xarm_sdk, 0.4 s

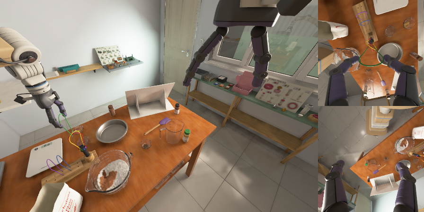R 334 -124 614, 0 0 -100, 0 100 0, 126, tips 0 -74 146, 0 74 147. L 462 441 357, 0 -1 -100, 92 40 0, 59, tips 0 39 146, 0 -38 146. Base. Head 1 38. Camera 102 5 724, 79 2 -62, 3 -100 0
right.set_servo_cartesian([334.3, -123.9, 613.7, -180.0, -0.1, 180.0])
right.set_gripper_position(850)
right.move_thumb(0.0, -74.4, 146.1)
right.move_index(0.0, 73.7, 146.7)
left.set_servo_cartesian([462.0, 441.1, 357.0, 180.0, 0.5, 113.4])
left.set_gripper_position(401)
left.move_thumb(0.0, 38.6, 146.0)
left.move_index(0.0, -37.5, 146.3)
base.move(0.0, 0.0, 0.0)
head.move(1.4, 37.9)

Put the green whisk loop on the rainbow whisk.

right.set_servo_cartesian([334.3, -123.9, 613.6, -180.0, -0.1, 180.0])
right.move_index(0.0, 73.6, 146.8)
left.set_servo_cartesian([462.0, 441.1, 294.7, 179.9, 0.6, 113.4])
left.set_gripper_position(300)
left.move_thumb(0.0, 35.9, 145.9)
left.move_index(0.0, -33.9, 145.9)
base.move(0.0, 0.2, 0.0)
